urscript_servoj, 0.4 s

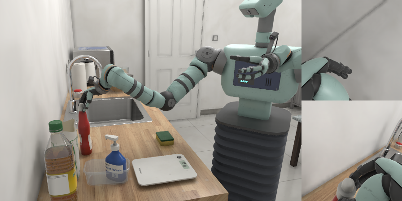R joints 46 24 34 76 -2 -112 119, 529 -598 203, 46 -21 -86, -41 -91 0, 23, tips 13 22 104, 18 58 105, 3 56 105. L joints 93 55 -73 135 43 -88 -133, 449 -11 426, 49 -87 7, -84 -45 31, 81, tips 13 10 103, 18 -89 104, 3 -89 105. Torso joints 362. Camera 1206 143 543, -82 -49 -30, -52 86 0
servoj([0.8058, 0.4174, 0.6002, 1.3258, -0.0378, -1.9461, 2.0793]) # right
rq_move(183) # right
set_thumb([0.013, 0.022, 0.104]) # right
set_index([0.018, 0.058, 0.105]) # right
set_middle([0.003, 0.056, 0.105]) # right
servoj([1.6300, 0.9549, -1.2789, 2.3597, 0.7486, -1.5323, -2.3288]) # left
rq_move(0) # left
set_thumb([0.013, 0.010, 0.103]) # left
set_index([0.018, -0.089, 0.104]) # left
set_middle([0.003, -0.089, 0.105]) # left
set_torso([0.362])

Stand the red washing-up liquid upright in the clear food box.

servoj([0.8539, 0.4198, 0.6130, 1.3516, -0.0271, -1.9968, 2.0351]) # right
rq_move(229) # right
set_thumb([0.016, 0.044, 0.096]) # right
set_index([0.017, 0.043, 0.100]) # right
set_middle([0.004, 0.050, 0.103]) # right
servoj([1.6292, 0.9594, -1.2778, 2.3653, 0.7487, -1.5336, -2.3270]) # left
